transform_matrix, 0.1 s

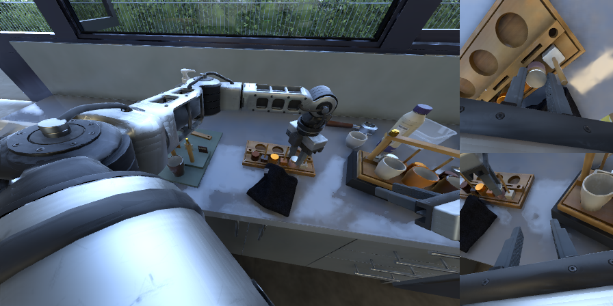R 502 -53 123, 40 71 -58, 87 -49 0, 41. L 508 175 51, 2 0 -100, -37 -93 -1, 28. Base. Head 48 45. Camera 95 60 439, 48 52 -71, 74 -67 0
right matrix: 0.278 0.874 0.398 0.502 0.504 -0.486 0.714 -0.053 0.818 0.001 -0.575 0.123; gripper: 0.041
left matrix: 0.930 -0.368 0.021 0.508 -0.368 -0.930 0.000 0.175 0.019 -0.008 -1.000 0.051; gripper: 0.028
base: 0.000 0.000 0.000
head: 0.831 0.785

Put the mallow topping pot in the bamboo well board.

right matrix: 0.278 0.874 0.398 0.502 0.504 -0.486 0.714 -0.053 0.818 0.001 -0.575 0.124
left matrix: 0.930 -0.368 0.020 0.508 -0.368 -0.930 0.000 0.175 0.019 -0.008 -1.000 0.047; gripper: 0.016
